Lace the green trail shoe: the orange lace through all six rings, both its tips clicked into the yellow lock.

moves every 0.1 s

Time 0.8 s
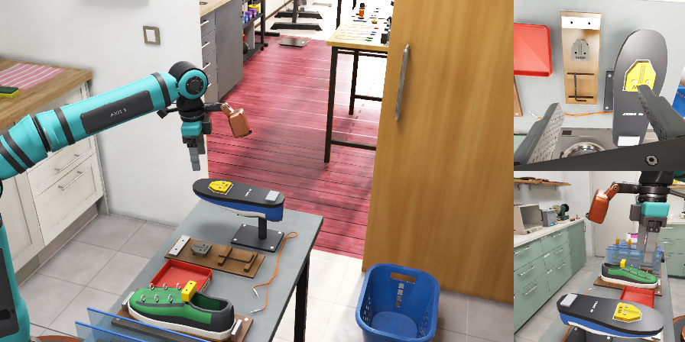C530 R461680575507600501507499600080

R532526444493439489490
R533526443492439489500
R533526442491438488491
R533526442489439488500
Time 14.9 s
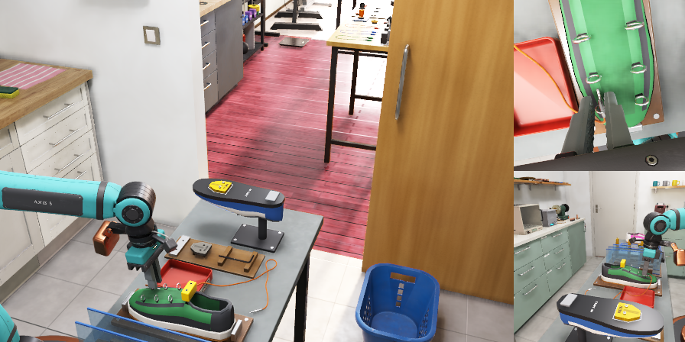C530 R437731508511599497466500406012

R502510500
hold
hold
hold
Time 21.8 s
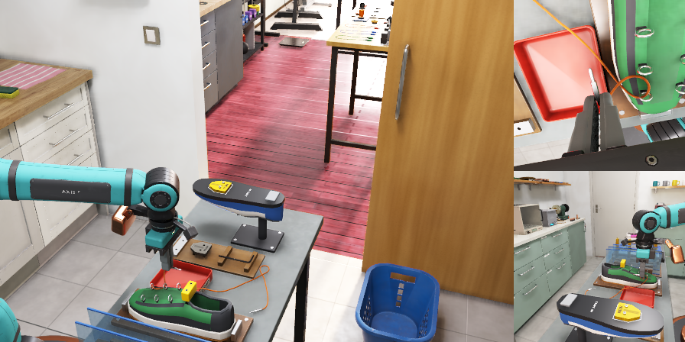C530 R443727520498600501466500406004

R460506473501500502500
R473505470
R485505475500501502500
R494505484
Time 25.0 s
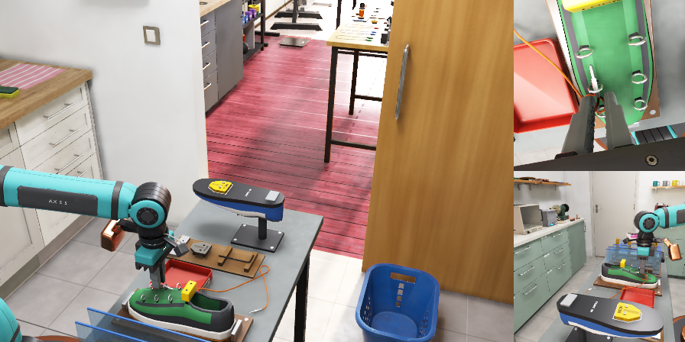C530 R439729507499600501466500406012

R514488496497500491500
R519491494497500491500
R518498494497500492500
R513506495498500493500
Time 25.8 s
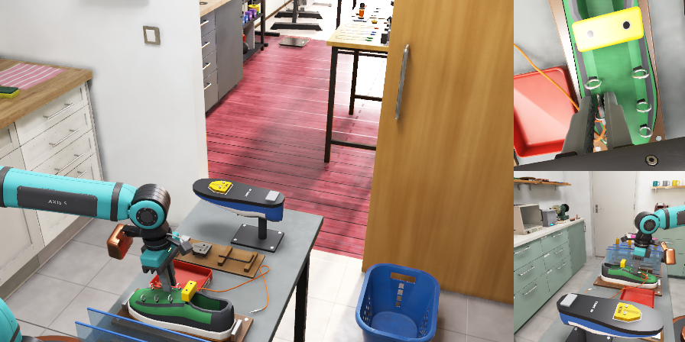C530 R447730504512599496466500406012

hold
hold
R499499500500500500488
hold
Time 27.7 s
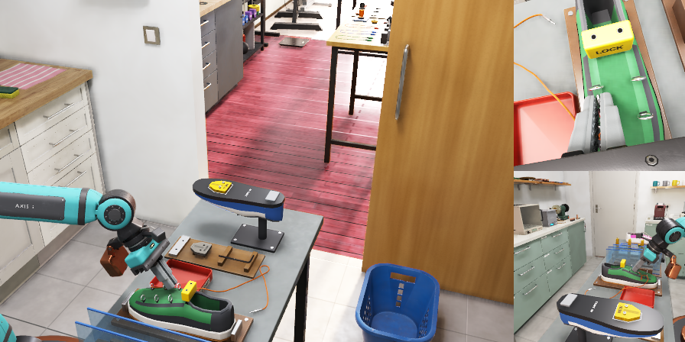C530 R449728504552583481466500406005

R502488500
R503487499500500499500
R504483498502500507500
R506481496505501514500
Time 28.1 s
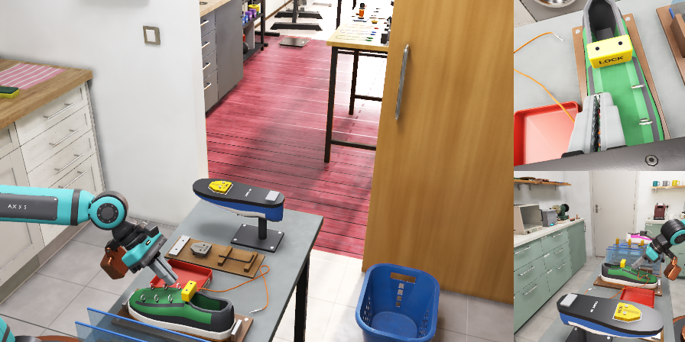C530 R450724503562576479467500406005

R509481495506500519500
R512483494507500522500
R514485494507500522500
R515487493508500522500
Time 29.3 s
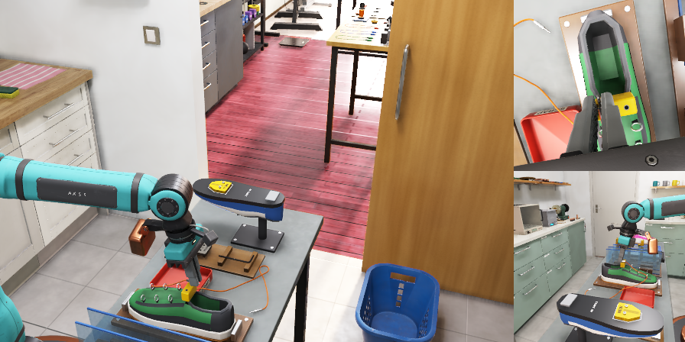C530 R464719496518598494467500406016

hold
hold
R498499500500500501500
R492499502502500505500
R485499505503500510500
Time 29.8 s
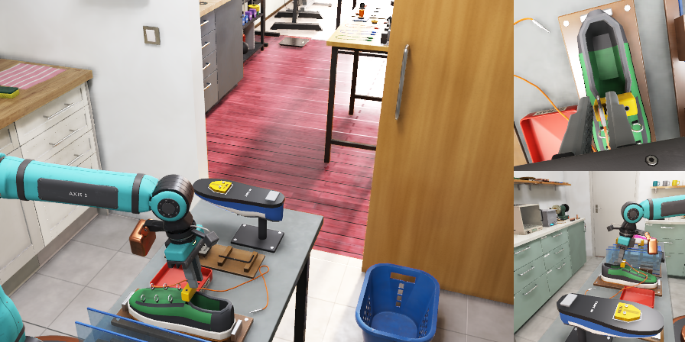C530 R464719496517598494467500406016

R480499507505500514500
R478499507505500515500
R484500505504500511500
R490499503
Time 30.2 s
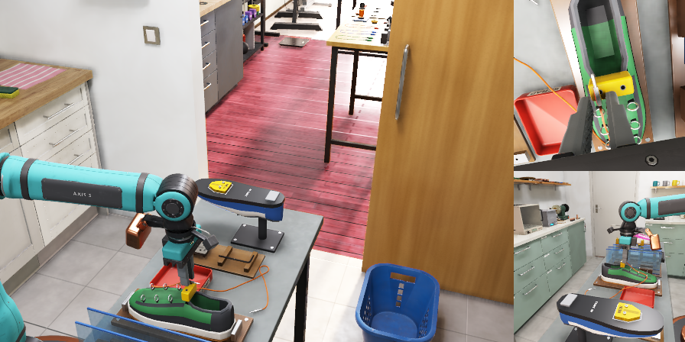C530 R458719499502600499467500406016

hold
hold
R499499500
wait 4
R499499499
hold
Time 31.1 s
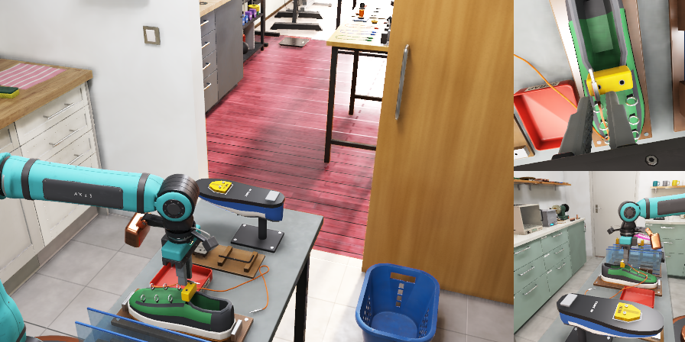C530 R457719499500600500467500406016

hold
R498500500500501500500
R498501501
hold
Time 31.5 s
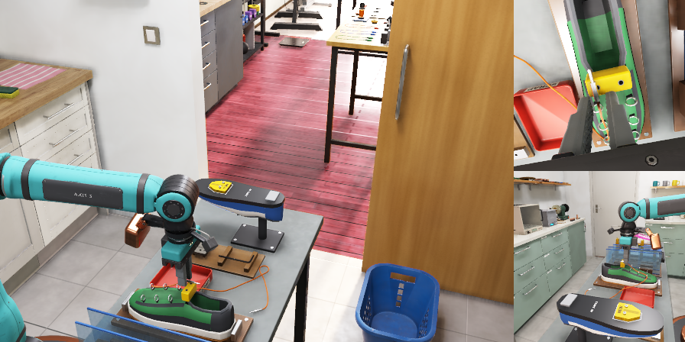C530 R457719499500600500466500406016

R498500501500501501500
hold
R499499500500500500484
R499499500500500500500
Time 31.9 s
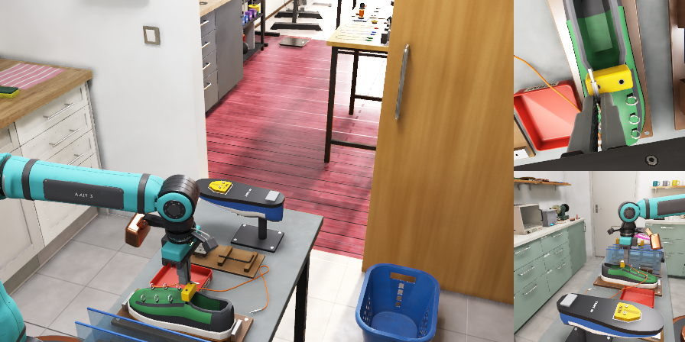C530 R457720499500600500466500406005

hold
hold
R498497502
R496494506
R495493516500499499500
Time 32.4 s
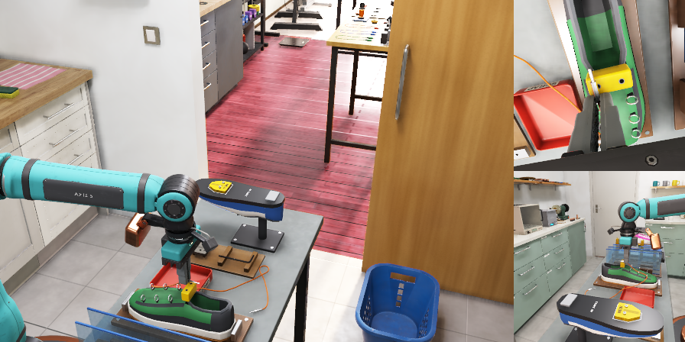C530 R457719499500600500465500406005

R495496529
R493505538
R488515542501500502500
R478520533
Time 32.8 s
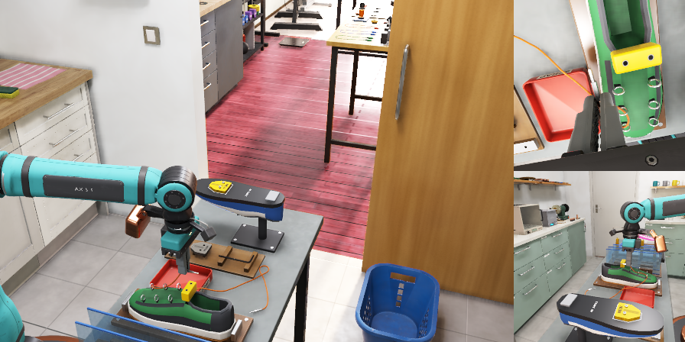C530 R455720509500600499466500406005

R465518517502500503500
R460512498
R463507482502500503500
R474505476
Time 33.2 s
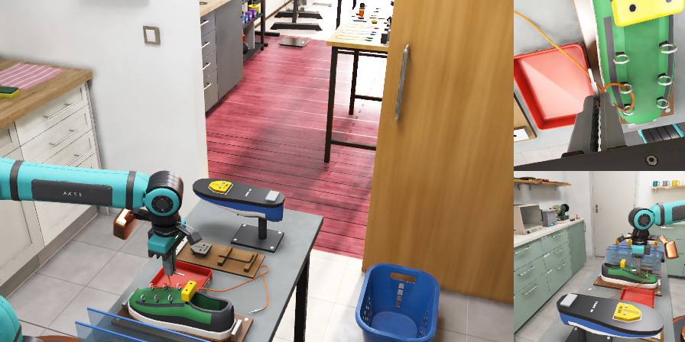C530 R444725512498600501466501406005

R486506478
R494505486
hold
R499500497
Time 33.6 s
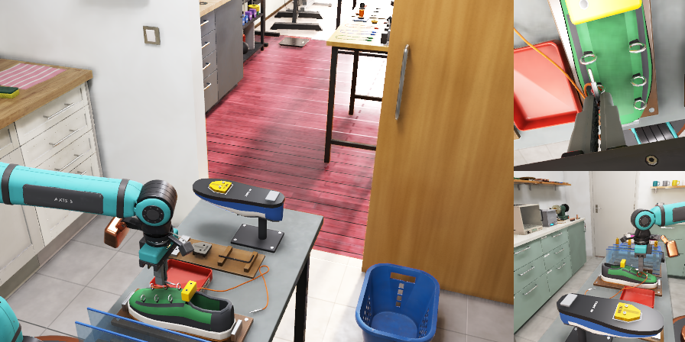C530 R441727507496600502466501406005

R499499499
hold
hold
R502499500500501501500
R504500499
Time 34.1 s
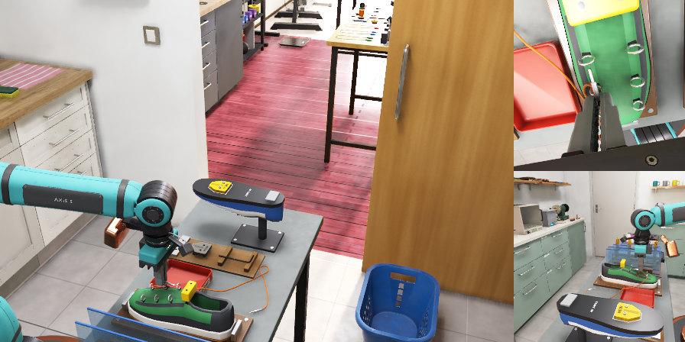C530 R441727506496600502466500406005

R508500498
R509500497501501501500
R510499497
R510500497
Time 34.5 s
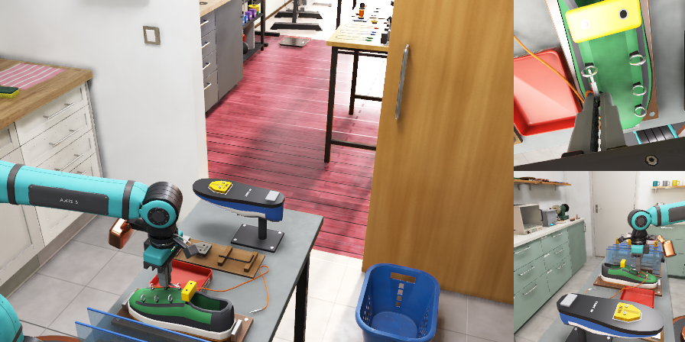C530 R444727505494600503465500406005

R510500497500500500500
R509500497
R508499497
R506499498
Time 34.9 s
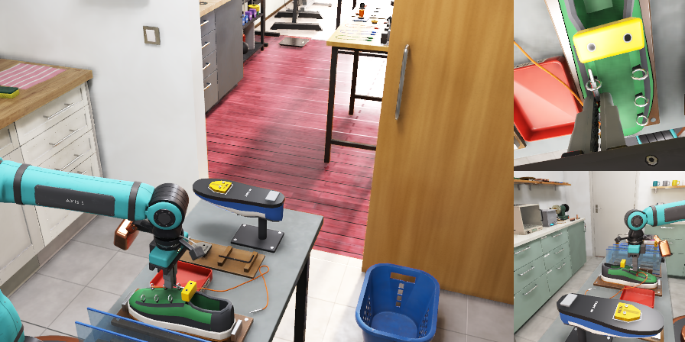C530 R447727504494600503465500406005

hold
R501499499
hold
hold
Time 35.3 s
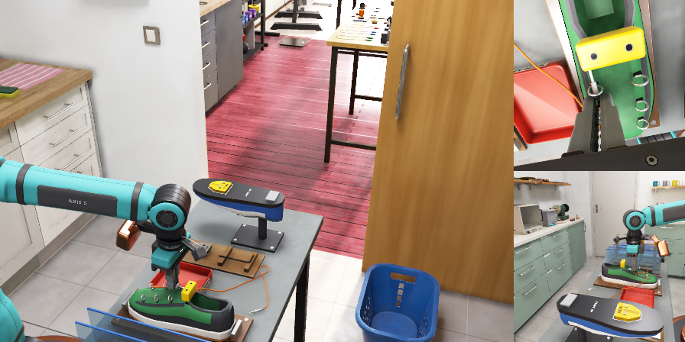C530 R448727504494600503465500406005

R499499500500500500510
R499499500500500500507
hold
hold
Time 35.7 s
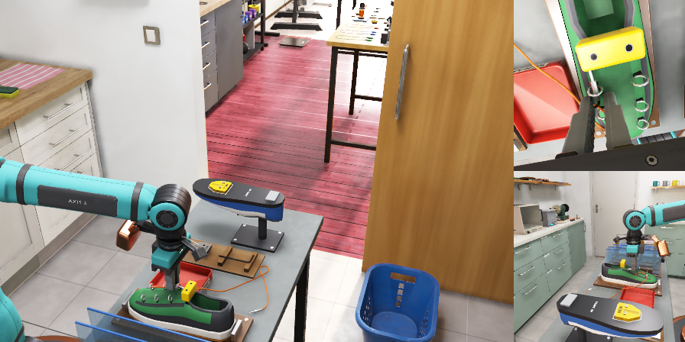C530 R448727504494600503465500406012

R499497500499499498500
R497494501498499494500
R500490500496498491500
R506487498496499490500
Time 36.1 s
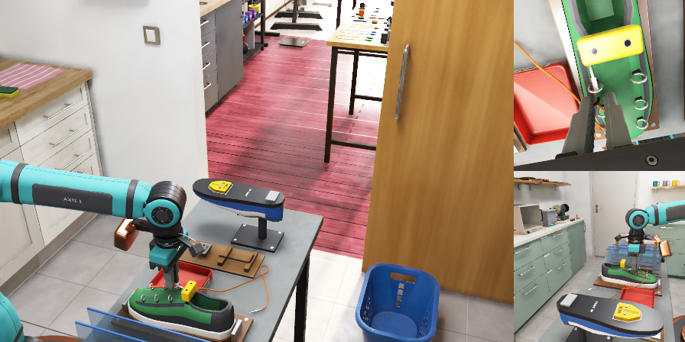C530 R448726504498600501466500406012

R514487495497499491500
R519491493498500494500
R518498493498500495500
R513506495
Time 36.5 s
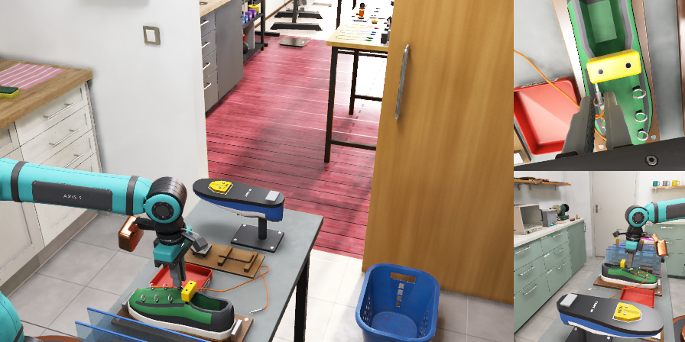C530 R454724502507600497466500406012

R507511497499500497500
R503511499
R501508500
R500504500
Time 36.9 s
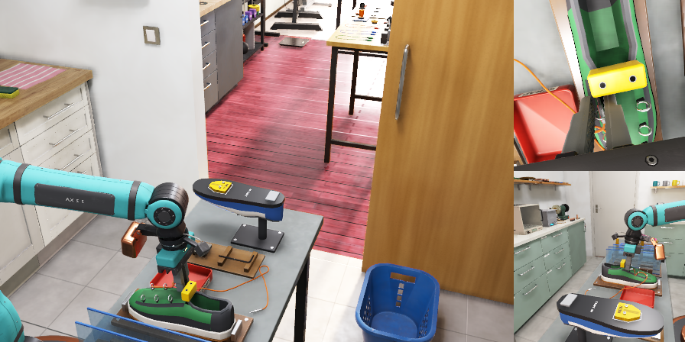C530 R456727501509600497466500406012

hold
hold
R499499500500500500488
hold
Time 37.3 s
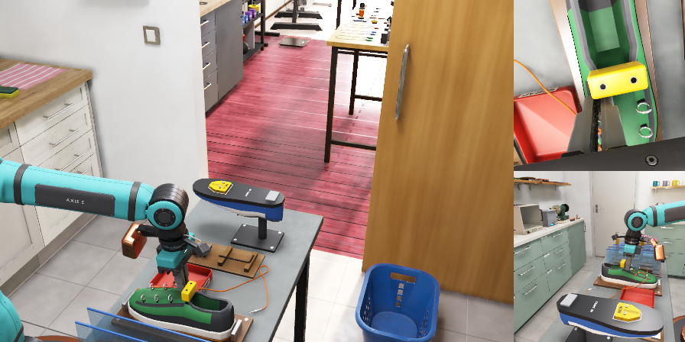C530 R456727501509600497466500406005

hold
hold
hold
hold
R500498500497499492500
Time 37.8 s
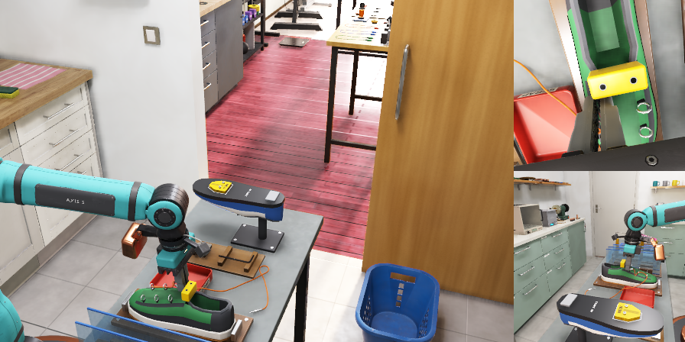C530 R456727501509600497466500406005

R501497500494499484500
R501496500492499477500
R500495500492498475500
R501495500492498475500
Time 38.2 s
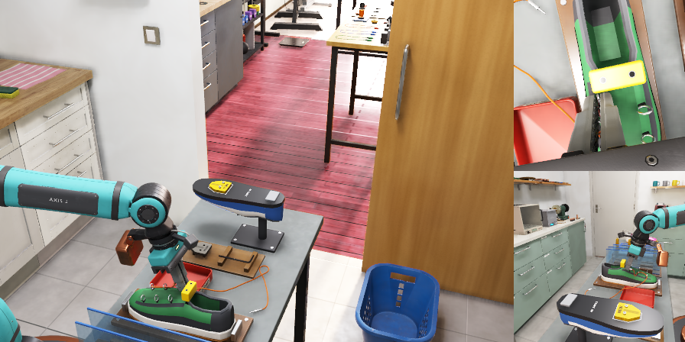C530 R456727501530595489467499405005

R501495500492497475500
R501494500491497475500
R500494500491496475500
R500493501492496475500
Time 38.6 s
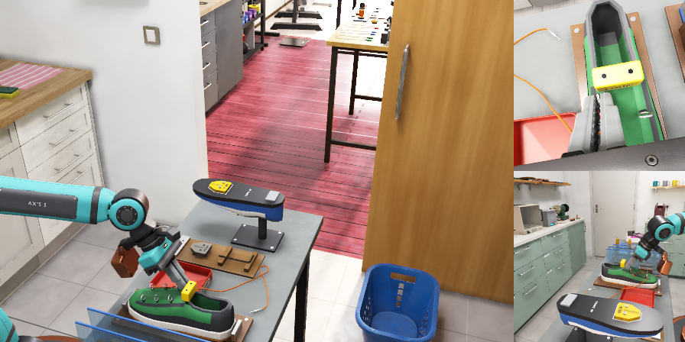C530 R457725501555582482470498405005

R500493501492496475500
R500493501493495476500
R500493501493495479500
R501492502495495486500
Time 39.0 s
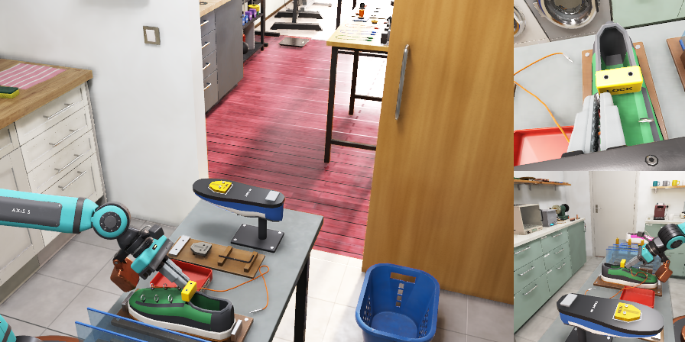C530 R457723501574564479475497403005

R501491502497496493500
R503487499501500501500
R504483497503503508500
R505482495506506514500
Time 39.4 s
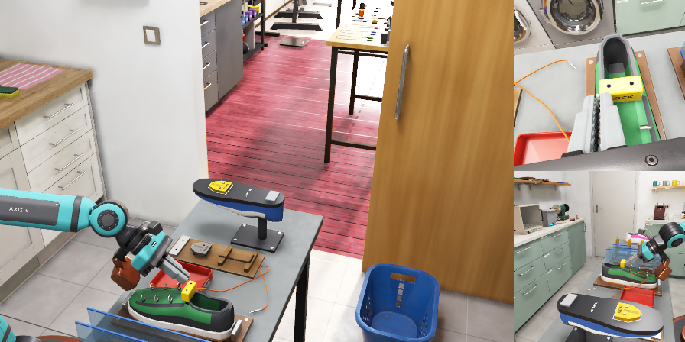C530 R458720501575563479476497403005

R506485494507506519500
R507490494508506522500
R507494495508504523500
R507497495508503523500
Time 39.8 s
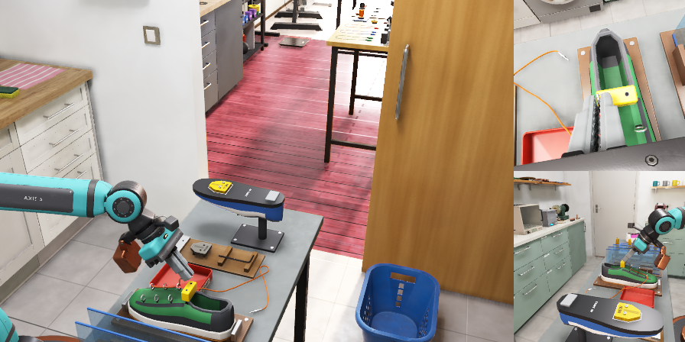C530 R460716499556581482470500405005

R507498495508502523500
R506499495508502523500
R506501496507503521500
R505504497505502516500
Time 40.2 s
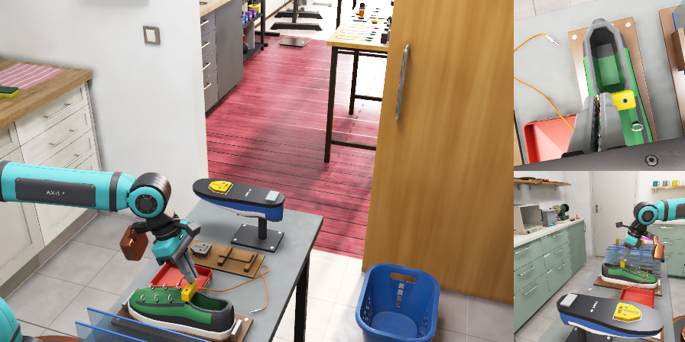C530 R463717497534593489467500406005

R503507498503502511500
R501506498
R499504499500500502511
R499501500500500500500
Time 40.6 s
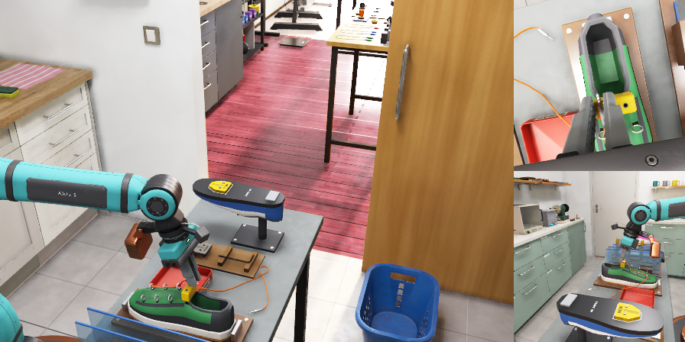C530 R463719496527596490466500406016

R499500500
hold
hold
R495499502499500497500
R491500503498500495500
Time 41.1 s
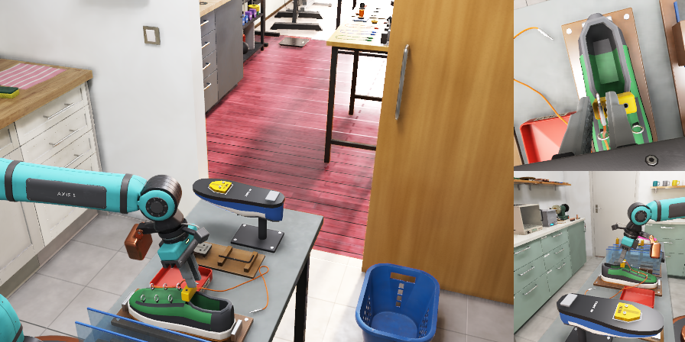C530 R463719497528596490466500406016

R486499505497500492500
R485500505497500492500
R488500504498500494500
R493500502
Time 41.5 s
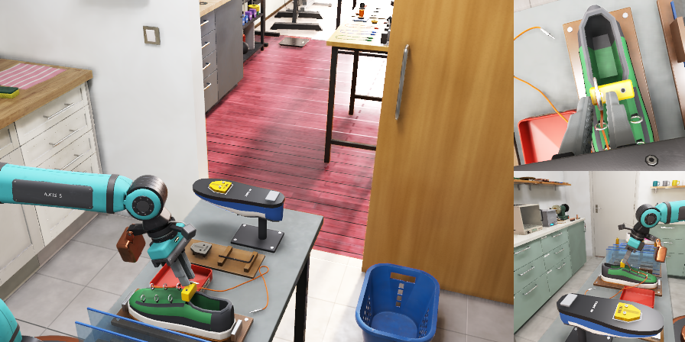C530 R459719498536592487466500406016

hold
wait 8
R500499500
hold
R500499500500501499484
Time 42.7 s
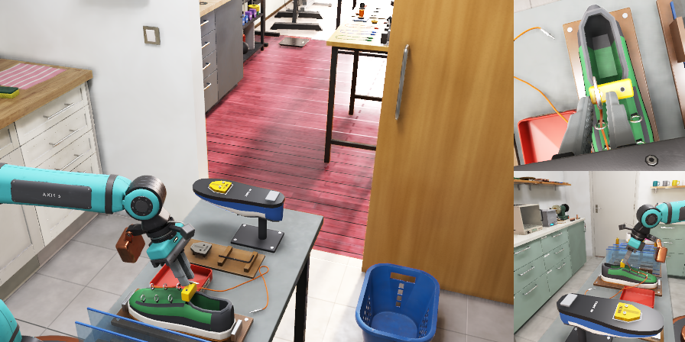C530 R459719498536592487466500406015

hold
hold
R499499500500500500500
R499498501
R498492502500501499500
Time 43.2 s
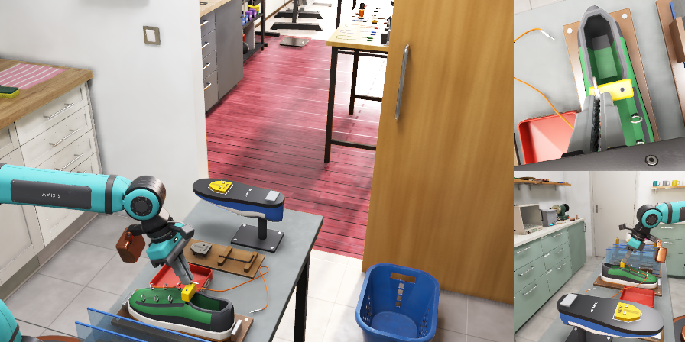C530 R459719498537592486465500406005

R498482505501504498500
R497465509505513494500
R496450514510525491500
R496438518516538487500
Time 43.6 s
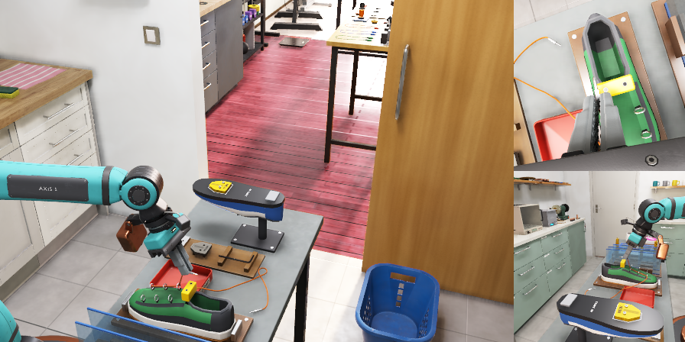C530 R459711500539591486455505411005

R497433520521548485500
R498432521525554483500
R499433520528557482500
R500438519529557481500
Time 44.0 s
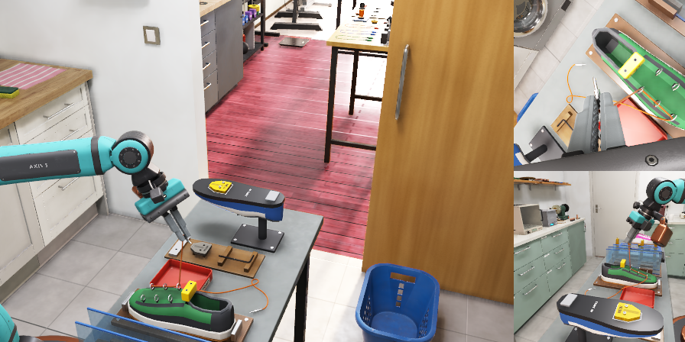C530 R458690506546587483419534452005

R500446517531556480500
R501460514531555478500
R502474511532553477500
R503491507533551476500
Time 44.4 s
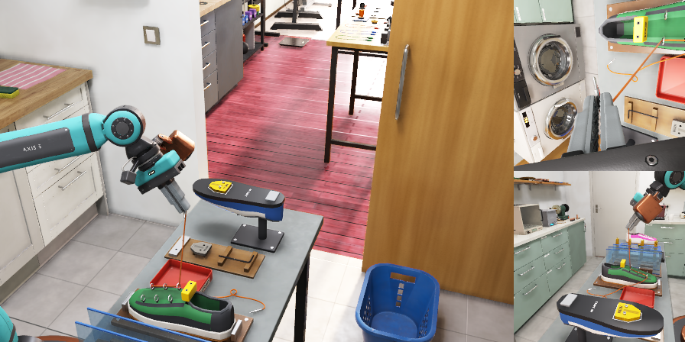C530 R459676511553582481418556511005

R504505503533548474500
R504518500533545474500
R504527498533542473500
R505534496533539473500
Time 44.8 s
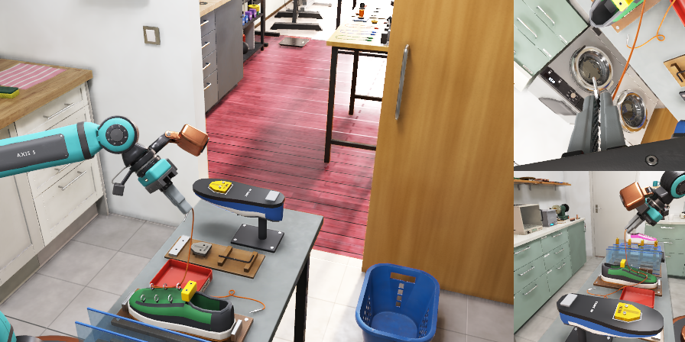C530 R461679512566572477462558572005

R505537494533536473500
R504538492533533473500
R502539487532529473500
R500541480530525472500
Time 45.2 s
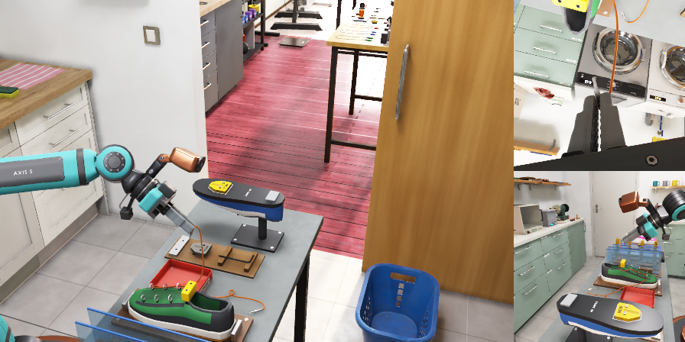C530 R463691509576559473509531595005

R498542474526521472500
R496542469518515476500
R494539470511509481500
R495532478
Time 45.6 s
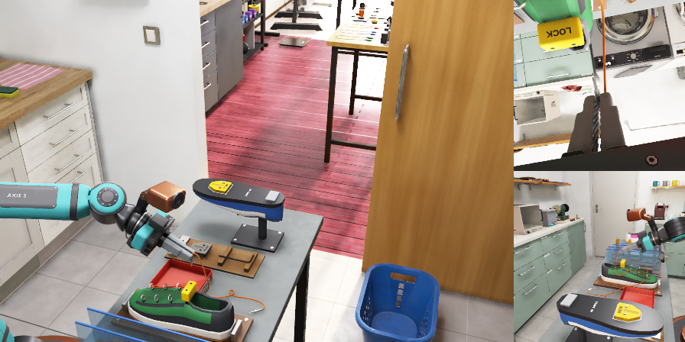C530 R462703501584544470531505595005

R496524488502502494500
R498514496
hold
hold
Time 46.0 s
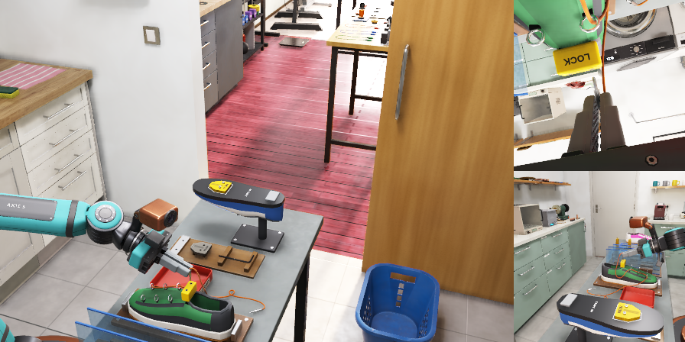C530 R461711497587539469534500594005

hold
hold
R500501500
R500503500501500499500
R500505500
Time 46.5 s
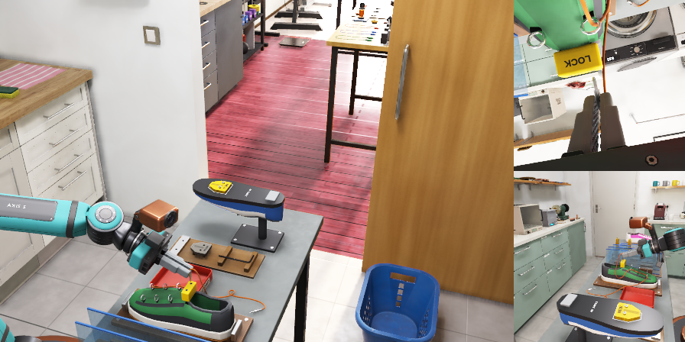C530 R461711497587539469534500594005

R499506500
R499506501
R499505501
R500503501
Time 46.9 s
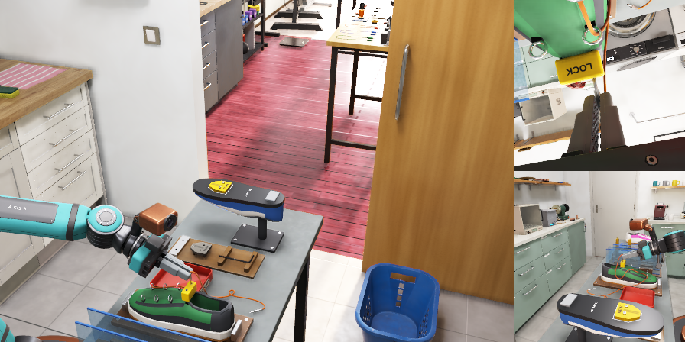C530 R461713497587538469534499594005

hold
hold
hold
R499503500
R499506500
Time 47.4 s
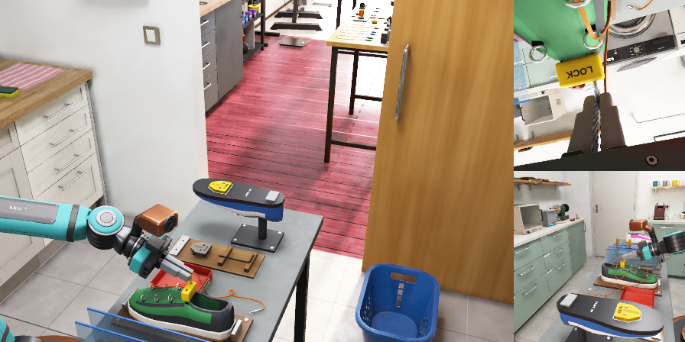C530 R461714497587538470534498594005

R499510500
R500512500
R500513500
R500513500
